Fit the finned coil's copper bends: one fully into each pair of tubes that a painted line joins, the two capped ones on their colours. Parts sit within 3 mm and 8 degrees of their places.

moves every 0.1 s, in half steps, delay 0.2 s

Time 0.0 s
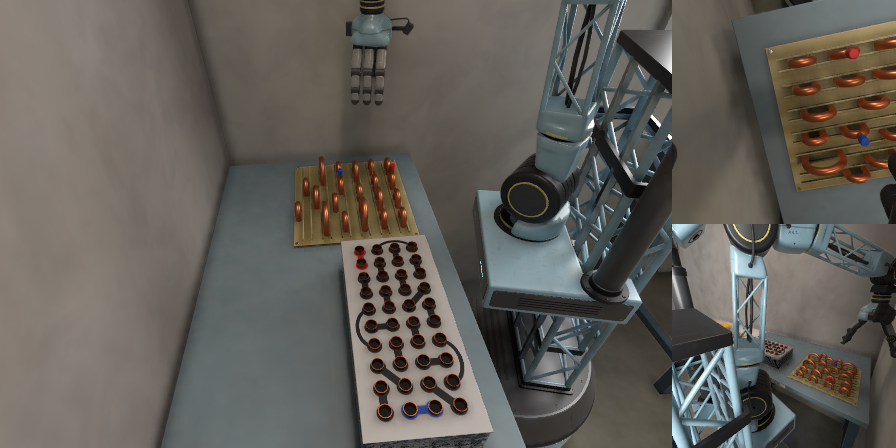C542 R518612513500600500482500402152t500408676i530590678m500590678r470590678e607524441

hold
R498500500
R496500500 B498500500
R492500501 B496500500
R490500501 B494500500
R486500503 B493500500
R482500503 B491500500
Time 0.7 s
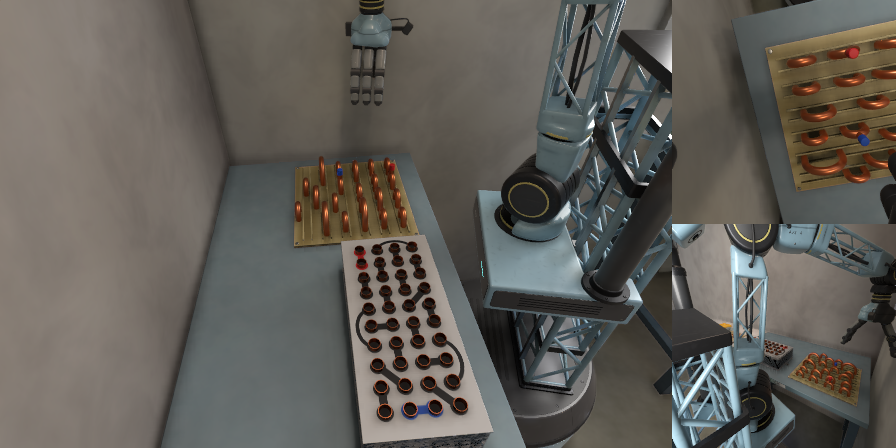C542 R518612513500600500482500402152t500408676i530590678m500590678r470590678e607524442

R480498505 B489500500
R478500505 B488500500
R476500506 B487500500
R472500506 B486500500
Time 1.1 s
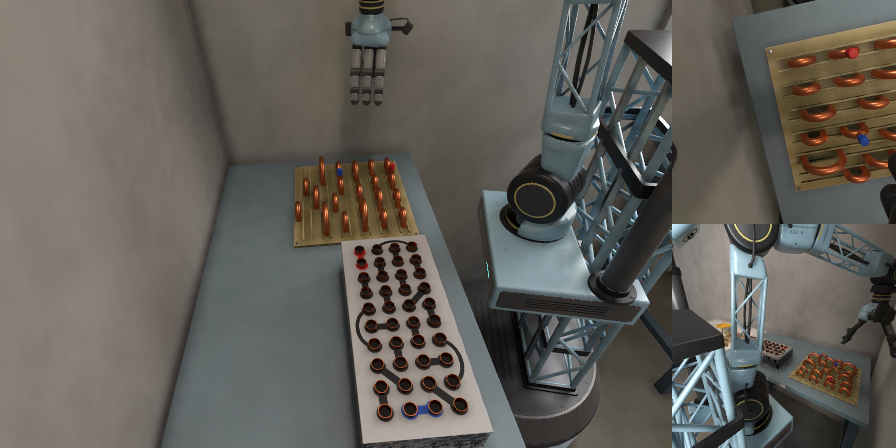C542 R518612513500600500482500402152t500408676i530590678m500590678r470590678e608524443

R470500506 B484500500
R468500506 B483500500
R467500508 B483500500
R467500508 B483500500
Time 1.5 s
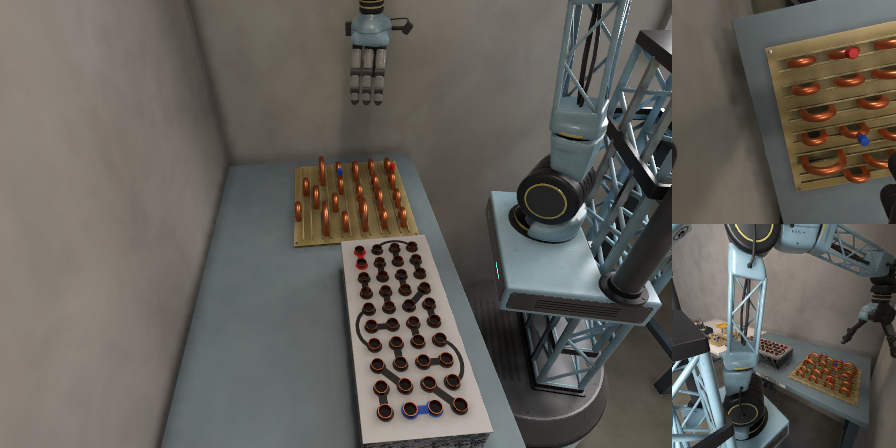C542 R518612513500600500482500402152t500408676i530590678m500590678r470590678e610525446

R466500506 B483500500
R466500506 B482500500
R466500506 B483500500
R468500506 B483500500
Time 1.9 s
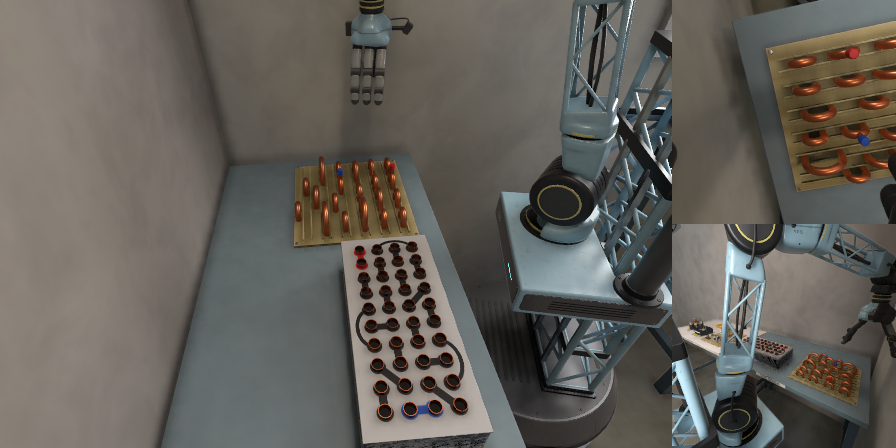C542 R518612513500600500482500402152t500408676i530590678m500590678r470590678e612525448

R470500506 B484500500
R472500506 B484500500
R474500506 B486500500
R474500506 B487500500
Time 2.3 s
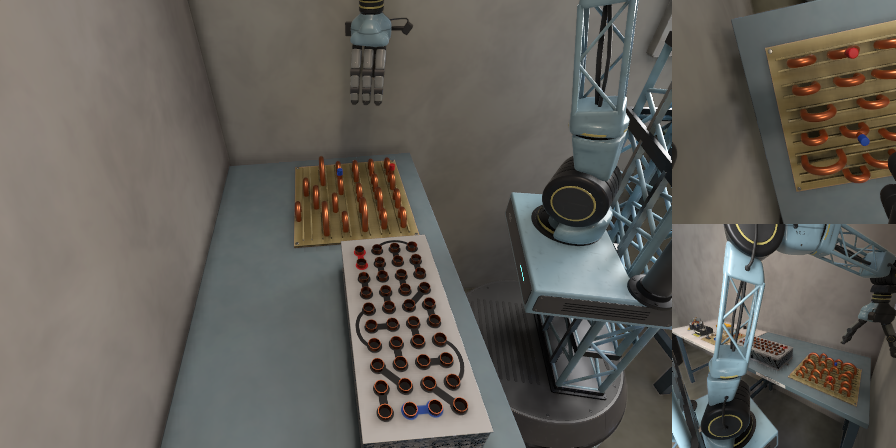C542 R518612513500600500482500402152t500408676i530590678m500590678r470590678e614527450

R478500505 B488500500
R480500503 B489500500
R484500503 B491500500
R488500503 B494500500
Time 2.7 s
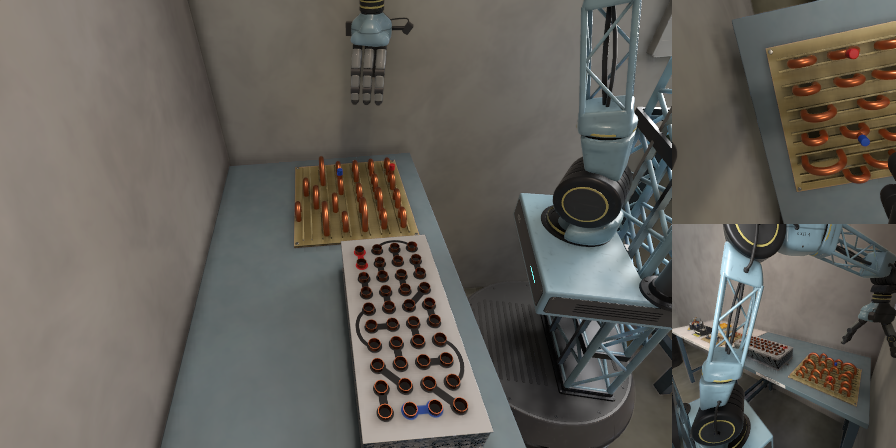C542 R518612513500600500482500402152t500408676i530590678m500590678r470590678e616528452

R492500503 B495500500
R494500502
hold
hold
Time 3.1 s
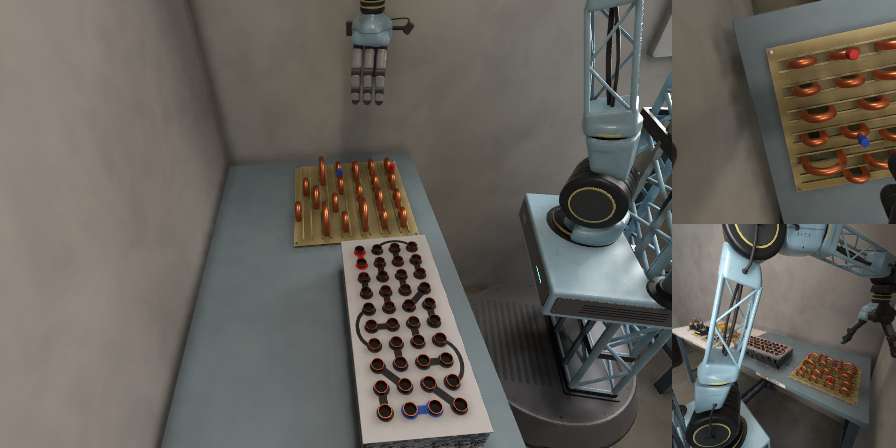C542 R518612513500600500482500402152t500408676i530590678m500590678r470590678e616529452

hold
hold
Ri500502499r500502499
Ri500511495r500511495
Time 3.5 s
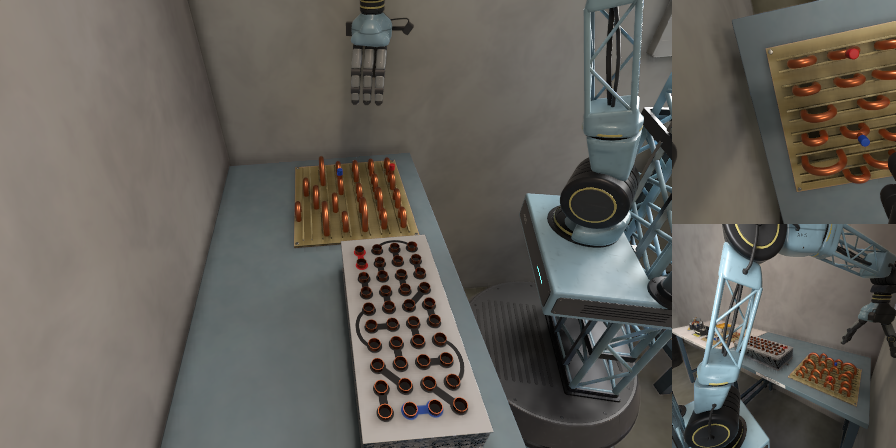C542 R518612513500600500482500402152t500408676i530590678m500590678r470590678e616529453

Ri500517491r500517491
Ri500523487r500523487
Ri500521487r500521487
Ri500519487r500519487
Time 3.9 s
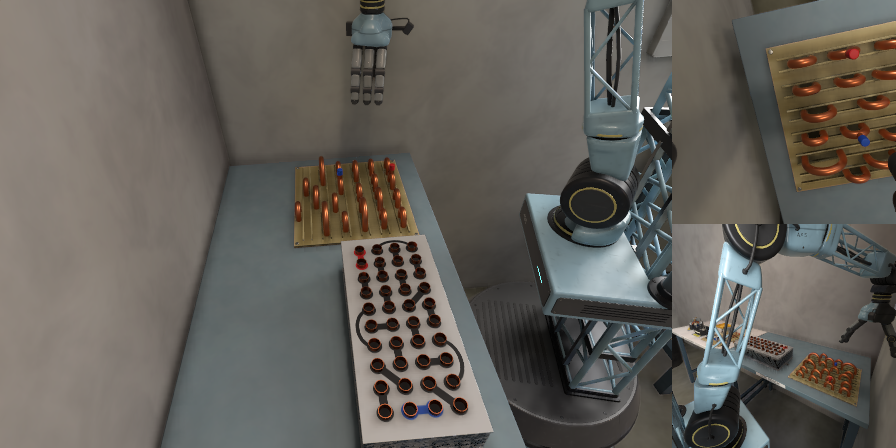C542 R518612513500600500482500402152t500408676i530605671m500590678r470605671e616529453

Ri500512491r500512491
hold
hold
R496502498t500504500m500497500
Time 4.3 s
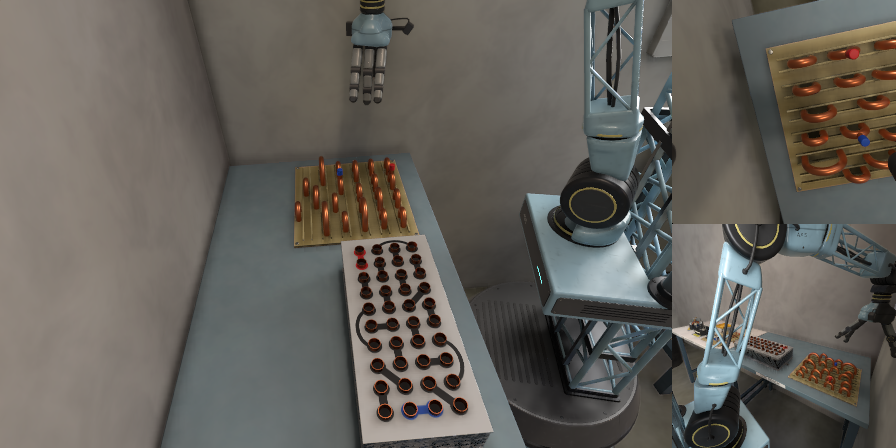C542 R518612513500600500482500402152t500407676i530623658m500590678r470623658e616529453

R492504495t500507500m500493500
R485510491t500510500m500490500
R479514487500502500500t500510500m500490500
R469518480500508500500t500510499m500490499
R464520476500512500500t500508499m500490499
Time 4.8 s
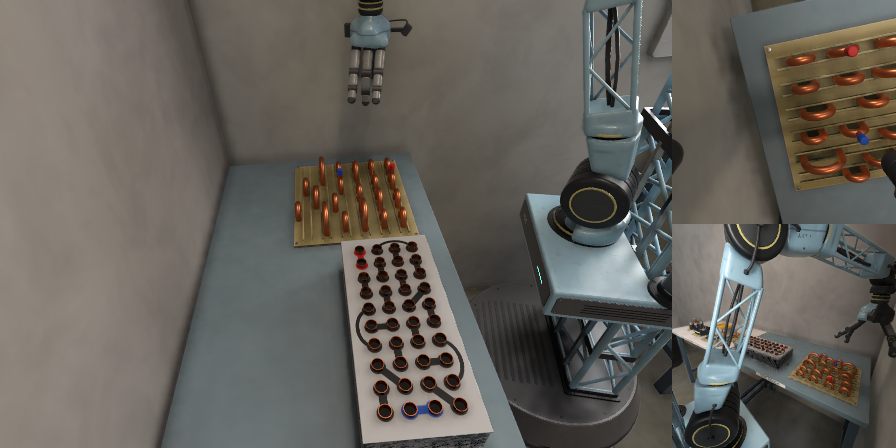C542 R517613512500600500482500402146t500414676i530624657m500583679r470624657e615529453

R464522476498516500500t500507499m500489499
R465522480498520500500t500506500m500489500
R469518482500522502500t500507500m500489500
R473516484500520502500t500507500m500489500
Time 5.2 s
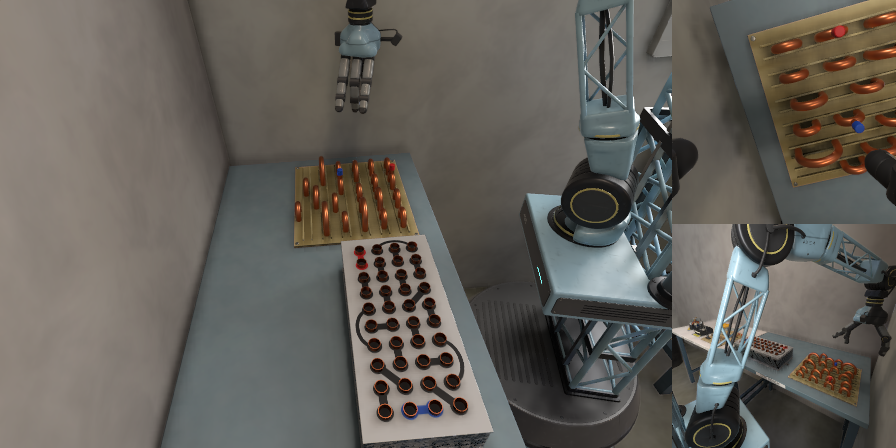C542 R509617507500600500473500404120t500425676i530624657m500569678r470624657e609531454

R477514484498520502500t500508500m500488500
R477514486498522500500t500509500m500488500
R479512487500522500500t500509500m500488500
R481512489500520502500t500509500m500488500
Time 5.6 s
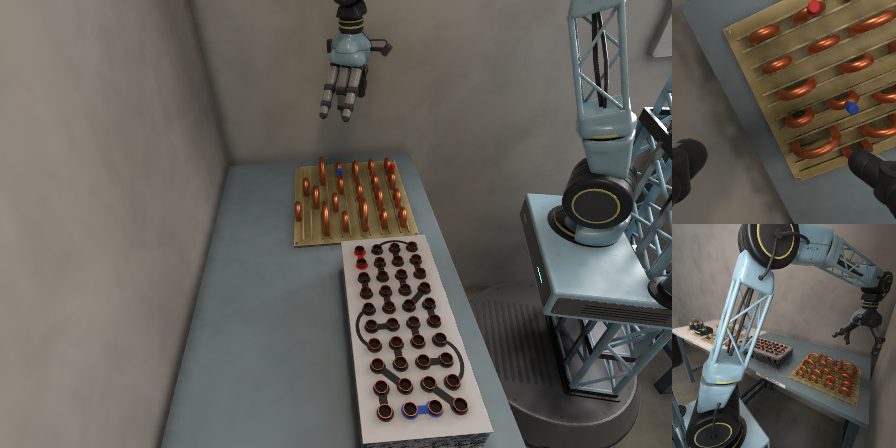C542 R504620504499600499460499408103t500431676i530624657m500557678r470624657e607532455

R481512487498520502500t500509500m500488500
R479514487498522502500t500509500m500488500
R477514486500522500500t500510500m500488500
R479512487500520500500t500509500m500488500
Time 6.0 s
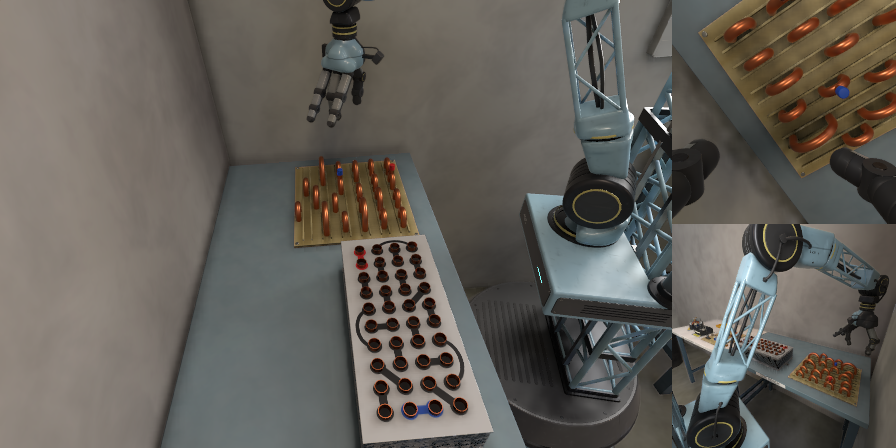C542 R500623502499600499447498415079t500441676i530624657m500543678r470624657e604533455

R479512487500520500500t500510500m500488500
R479512489498522502500t500511500m500489500
R479514487498522502500t500512500m500496500
R479512487500522502500t500512500m500496500
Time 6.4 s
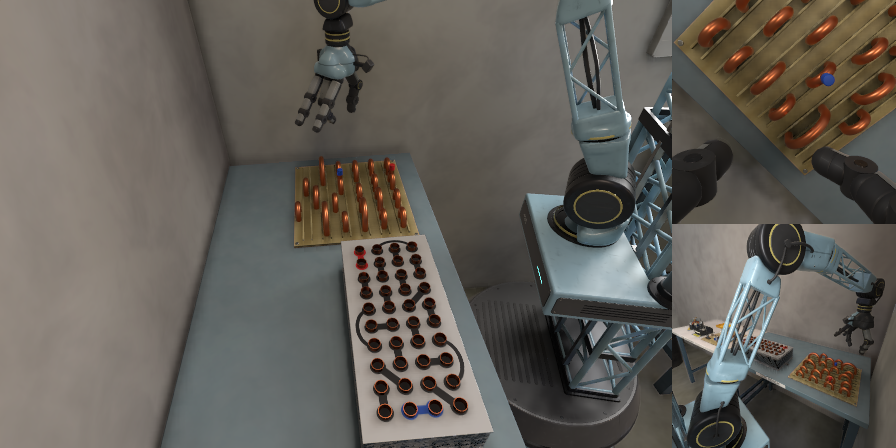C542 R495626499499600498434498425055t500451676i530624657m500529678r470624657e600534455

R479512487500520502500t500512500
R479512487500520502500t500512500
R479514487500520500500t500513500
R479512485500522500500t500506498i500499501m500489497r500499501
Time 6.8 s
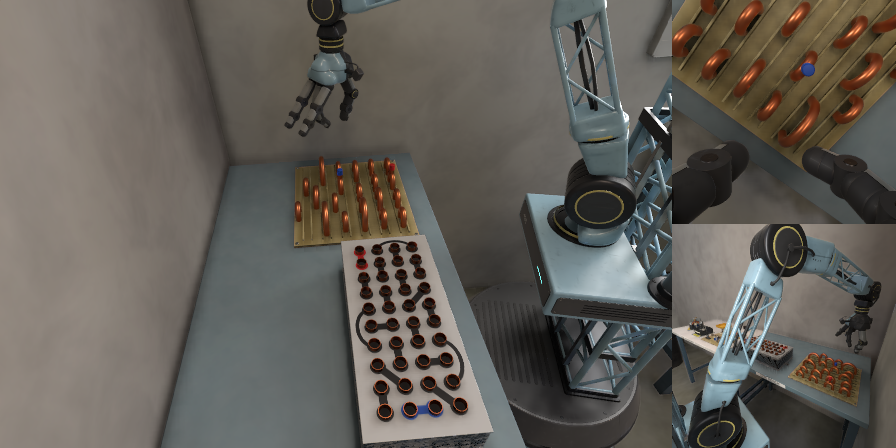C542 R491628496497600498423497436037t500463676i530624657m500523678r470624657e598535454

R479512487498522502500t500501499i500500499m500499500r500500499
R481512487498522502500t500502500
R479514487500520502500t500505499i500501499m500497499r500501499
R479514487500520502500t500514496i500499500m500481493r500499500
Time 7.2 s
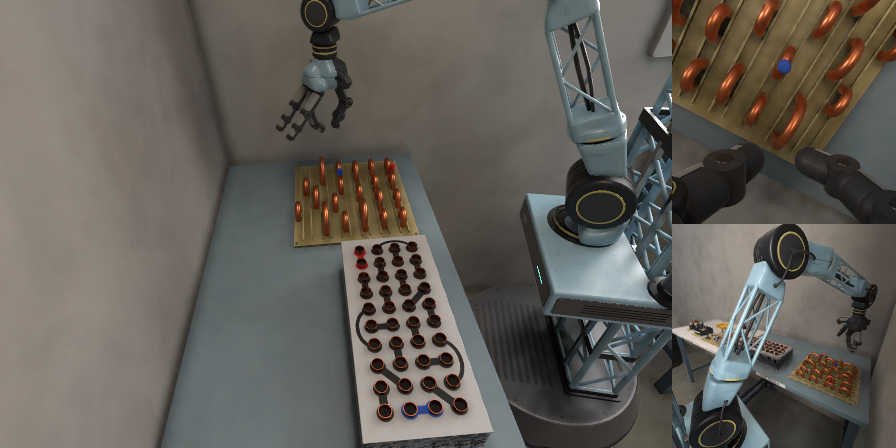C542 R487631493497600498414496448020t500473675i530624658m500517676r470624658e594536454

R479512487500522502500t500500501i500504496m500502501r500504496
R479512487500522500500t500499501i500505496r500505496
R479514487500522500500i500505496r500505496
R479516489500520502500t500498501i500505496r500505496
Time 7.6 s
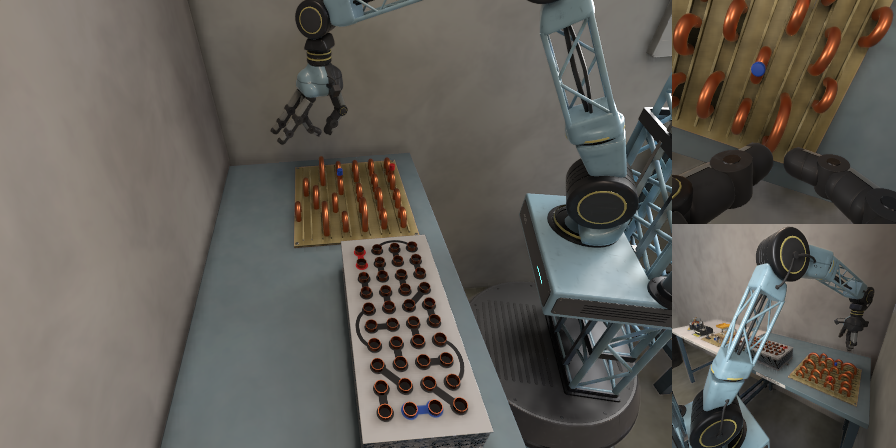C542 R482634490495600498407495464009t500480674i530618662m500512675r470618662e590538453

R481514489500520502500i500502498r500502498
R479516487500522502500
R479520485500522502500i500502498r500502498
R477524484500520502500
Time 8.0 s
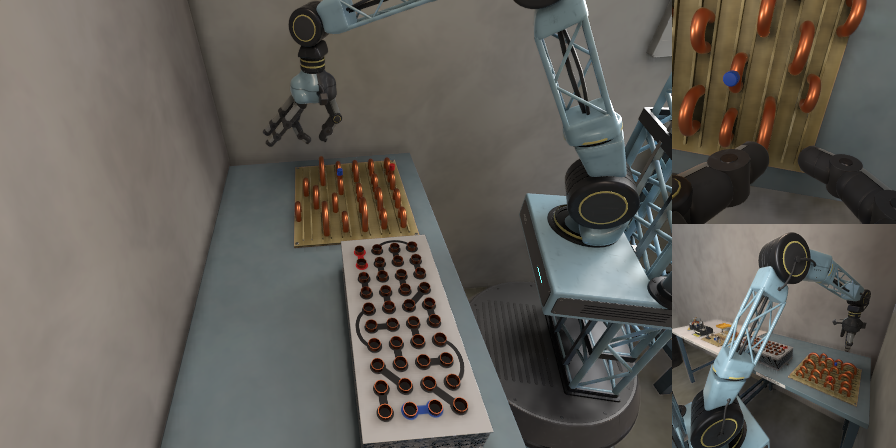C542 R478637488495600499403494476021t500476676i530623658m500521678r470623658e588539452

R475530484500520502500
R473536484500518502500
R479538485500514500500
R485536491500510500500
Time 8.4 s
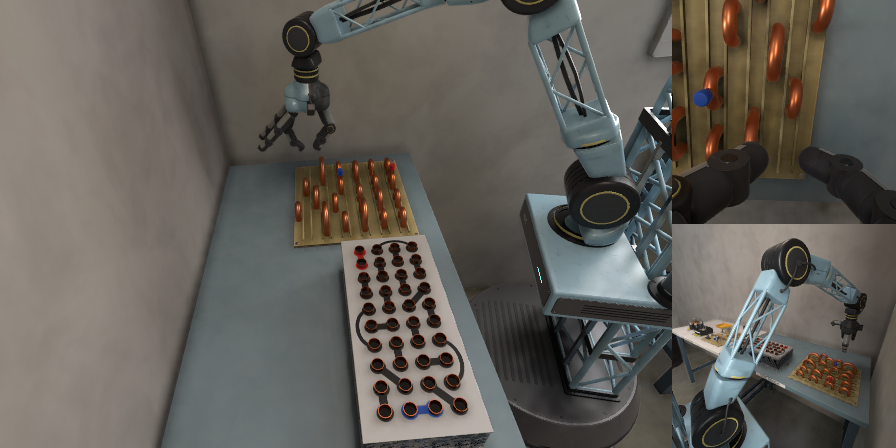C542 R473641485493600499401493491022t500476676i530622659m500521678r470622659e584541451

R492532495
R496528498
R498518498
R500510500
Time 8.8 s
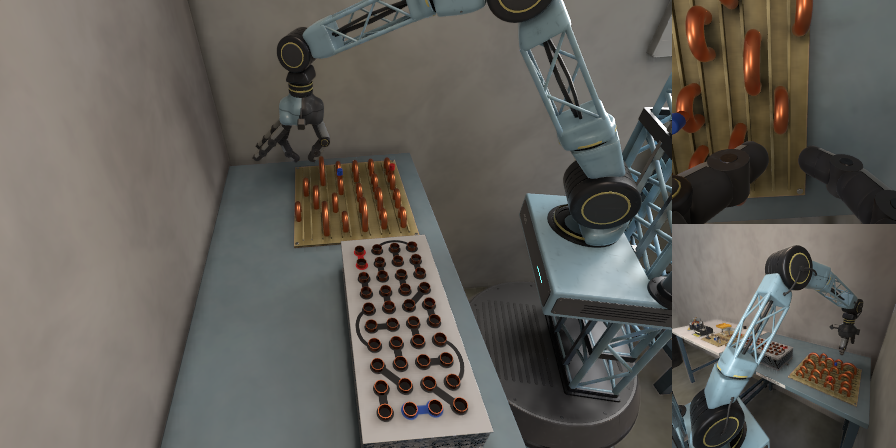C542 R470649483493600500400493499022t500476676i530622659m500521678r470622659e579544450

hold
hold
hold
R499504490
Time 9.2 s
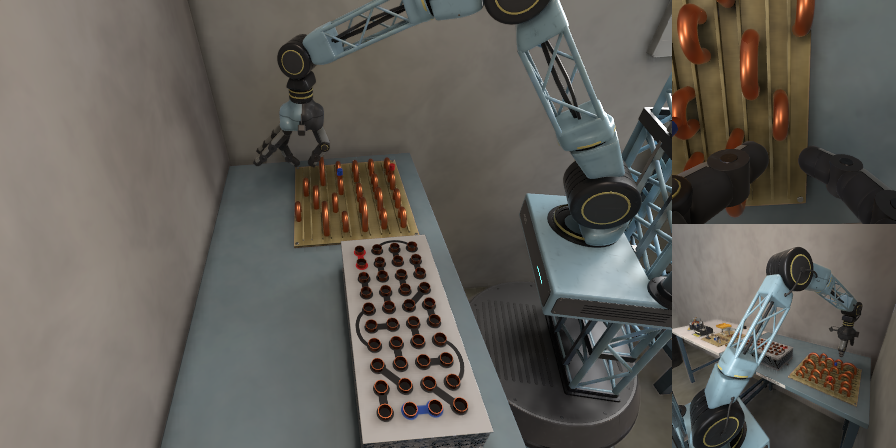C542 R470652483493600500400493499022t500476676i530622659m500521678r470622659e579544450

R499512484
R499524486
R500532496
R500538500
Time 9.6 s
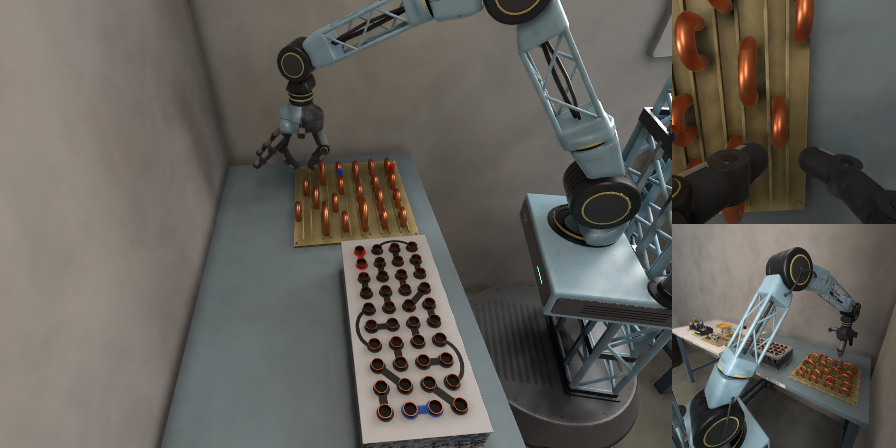C542 R469653481493600500400493499022t500476676i530622659m500521678r470622659e578544450

R500540500
R500540500
R500534500
R502524500
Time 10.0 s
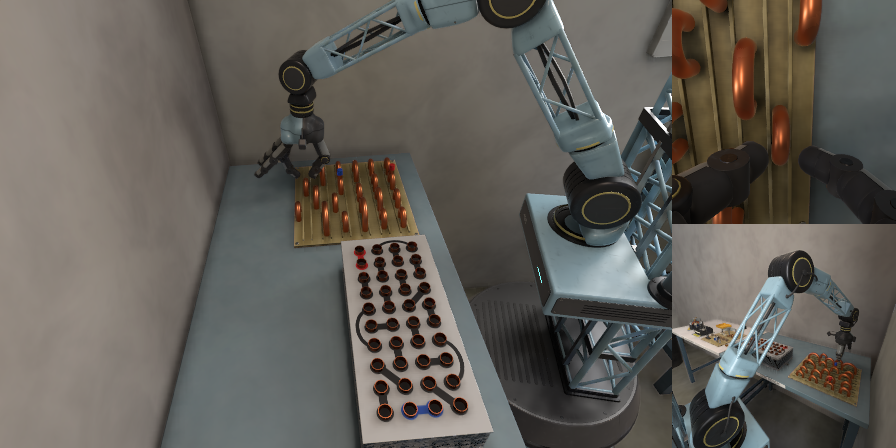C542 R469661480493600500400493499022t500476676i530622659m500521678r470622659e576546450

R502514500
hold
hold
hold
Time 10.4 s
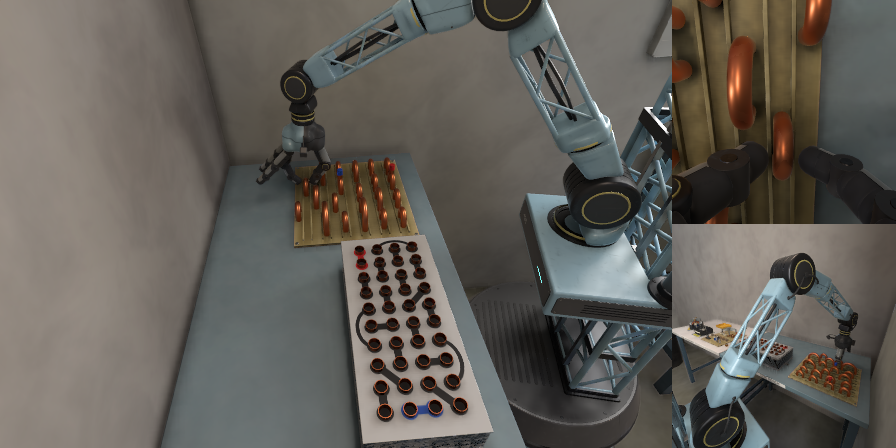C542 R469666480493600500400493499022t500476676i530622659m500521678r470622659e575547451

R500500500t500501500i500502498m500498500r500502498
Rt500505500m500495500
hold
Rt500505500m500495500
Rt500505500m500495500
Rt500501500m500498499
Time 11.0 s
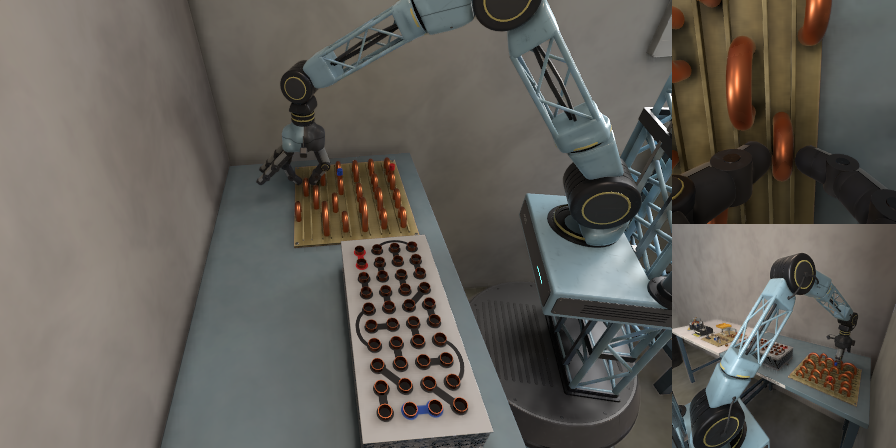C542 R469666480493600500400493499014t500480676i530622660m500517678r470622660e574547451

Rt500505498i500501499m500491496r500501499
Rt500509496i500498502m500484493r500498502
Rt500513494i500494505m500480491r500494505
Ri500492506r500492506
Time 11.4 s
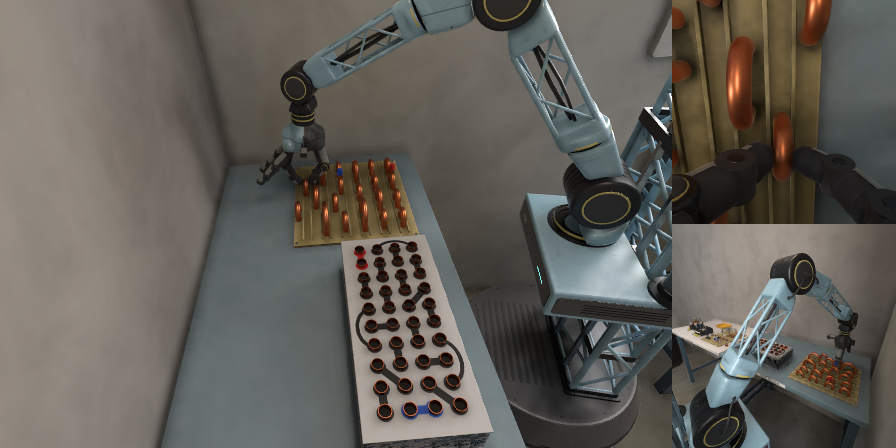C542 R469666480493600500400493499011t500481676i530620661m500515678r470620661e574547451

Rt500513495i500491507m500480491r500491507
Ri500493505r500493505
Ri500493505r500493505
R500496500t500512495i500496502r500496502
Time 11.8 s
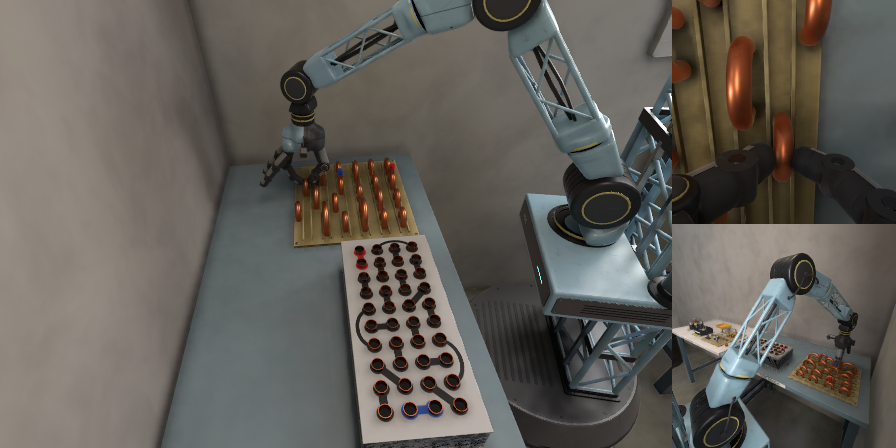C542 R469666480493600500400493499010t500482675i530613667m500515678r470613667e574547451

R500484500i500497502r500497502
R500468498
R503440490i500496502r500496502
R508416476i500497502r500497502
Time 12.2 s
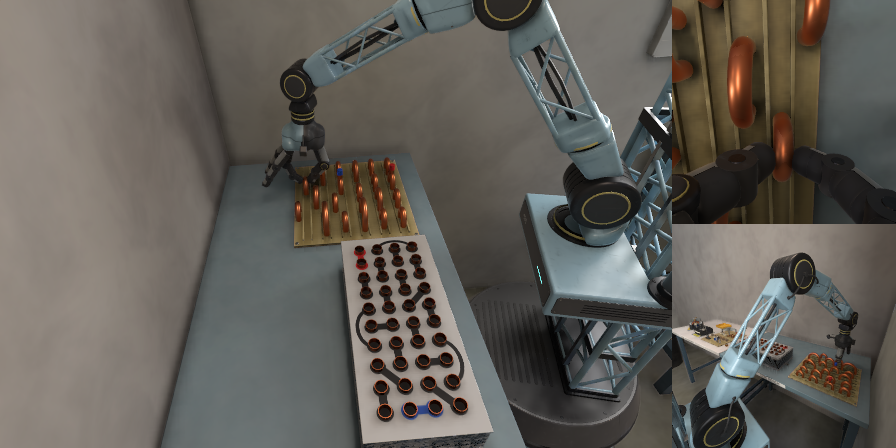C542 R469664480493600500400493499010t500482675i530607670m500515678r470607670e575547451

R519412451
R529426428i500497501r500497501
R536450408i500499500r500499500
R539466400
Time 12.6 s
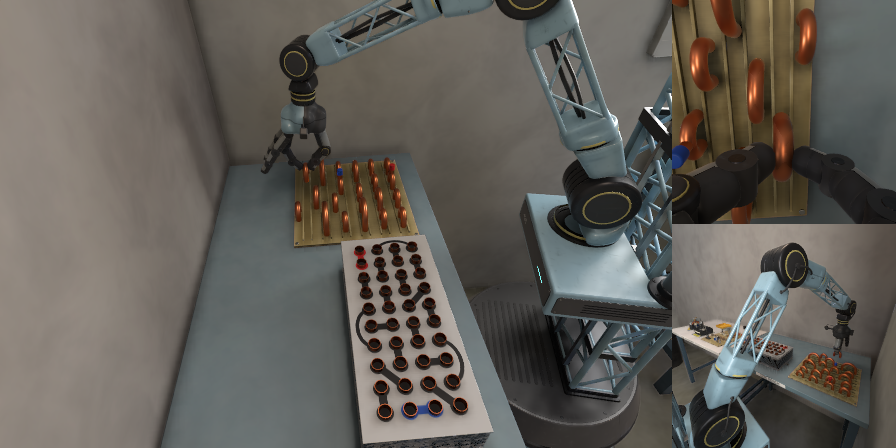C542 R472648474493600500400493499010t500482675i530605672m500515678r470605672e581542447

R541482396500498498500i500497502r500497502
R541486395
R541490395
R541488393500498500500i500499500r500499500
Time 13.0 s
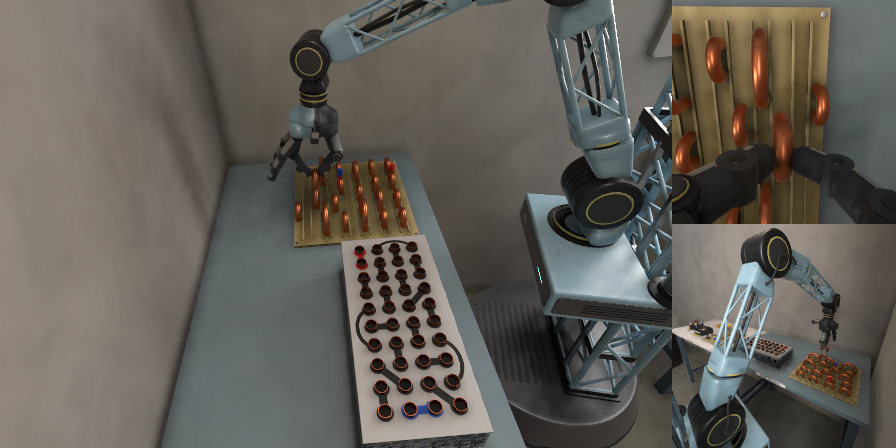C542 R481642451493600500400493498010t500482675i530601674m500515678r470601674e594534437

R541490393
R543488393
R541488395i500498501r500498501
R541488395500498498500
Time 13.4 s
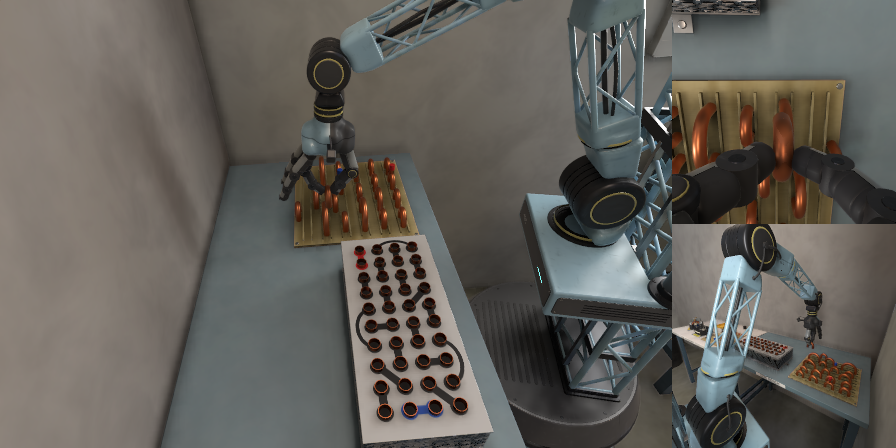C542 R489640432492600500400493497010t500482675i530599675m500515678r470599675e601531433

R541490395
R541490393498498498500
R541488395498498500500
R541488395
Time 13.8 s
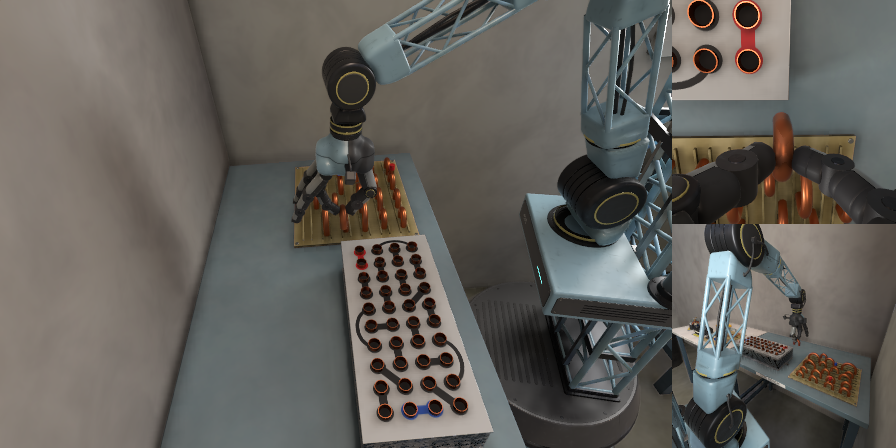C542 R497638410493600501400493497010t500482675i530598676m500515678r470598676e609529428

R543490395500498500500
R541490395
R541490395
R539492394498498498500
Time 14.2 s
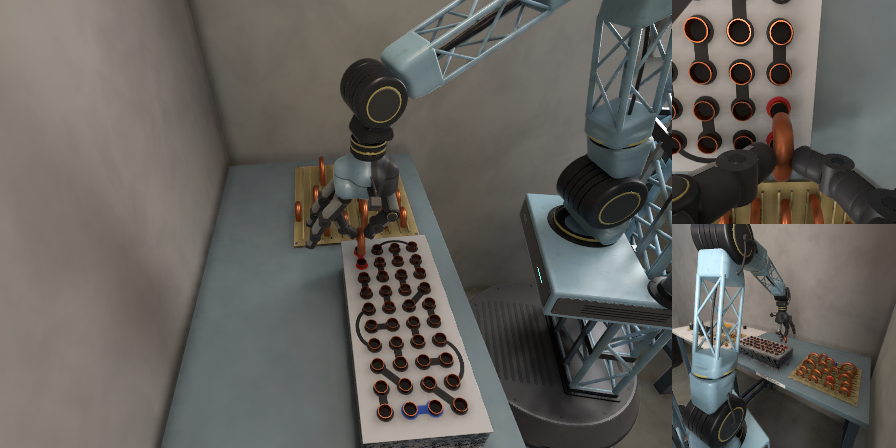C542 R507635386493600501400493495010t500482675i530597676m500515678r470597676e614527423

R536500406
R529510424
R519520455
R509522481
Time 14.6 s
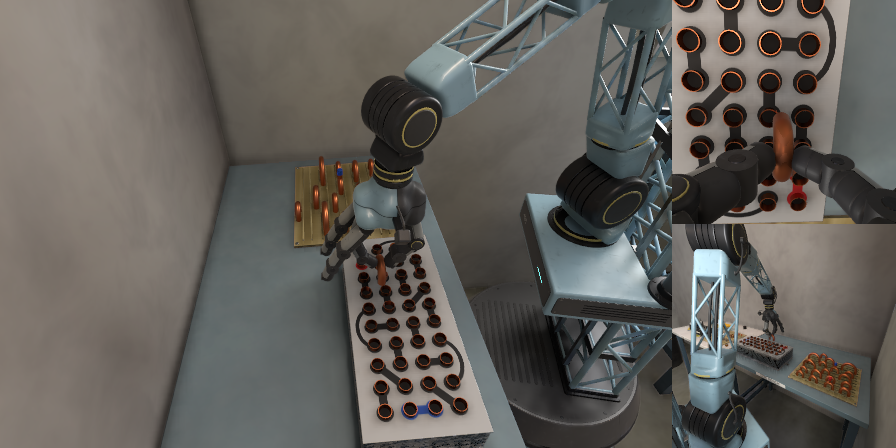C542 R514635368493600500400493495010t500482675i530597676m500515678r470597676e615527420

R500516498
hold
hold
hold
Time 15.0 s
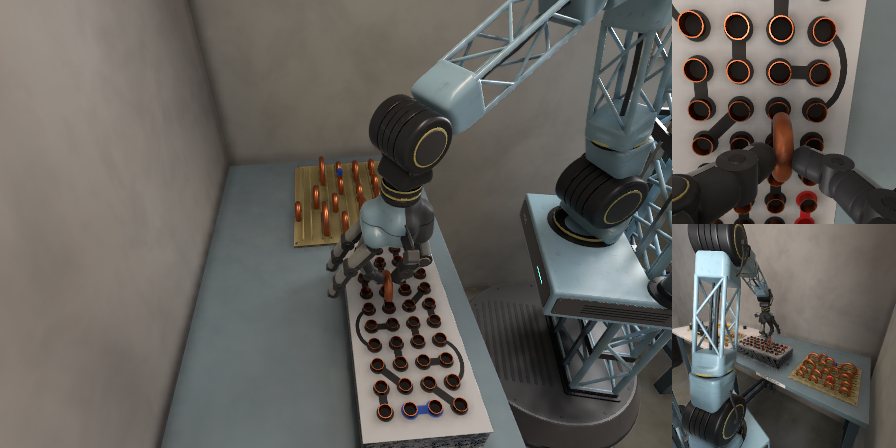C542 R516638364494600500400494494010t500482675i530597676m500515678r470597676e613528419

hold
Rt500515494m500476489
R502504500t500523489i500500499m500465481r500500499
R502508500t500524488m500463479
R502512500t500525488i500499500r500499500
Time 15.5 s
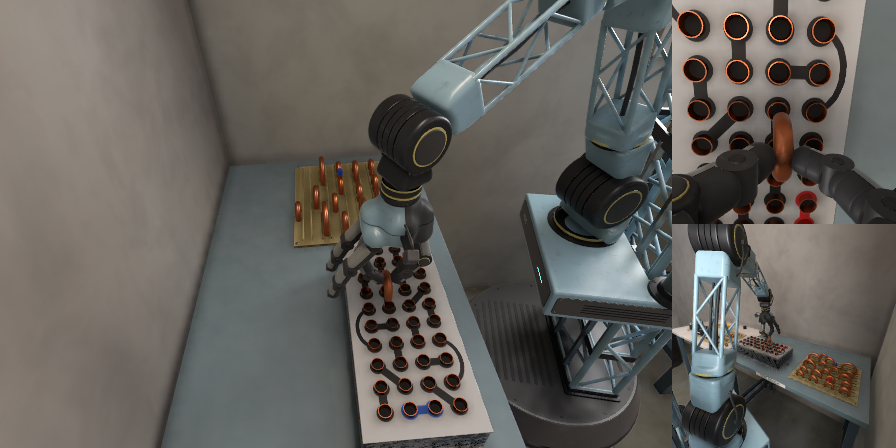C542 R516638364494600500400494494009t500482675i530597676m500515678r470597676e613528419

R502512500i500498501m500463479r500498501
R502512500
R502512500
R502512500
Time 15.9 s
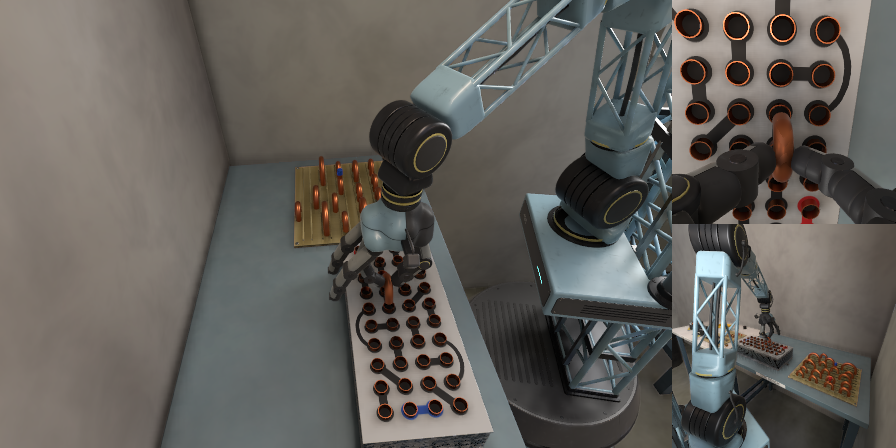C542 R516641364494600500400494495008t500483675i530596676m500514677r470596676e613528418

R502510500
R500510500
R500510500
R500512500
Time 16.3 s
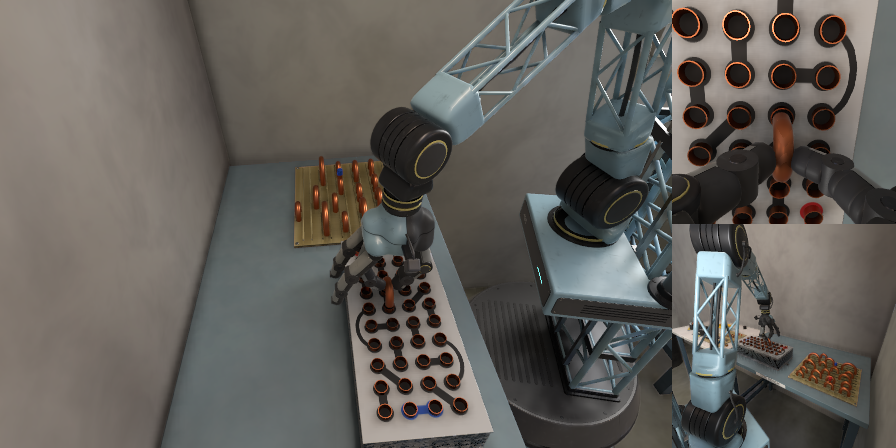C542 R516643364494600500400494494008t500483675i530595676m500514677r470595676e612528418

R500510500
R500514500
R502516500
R502514502
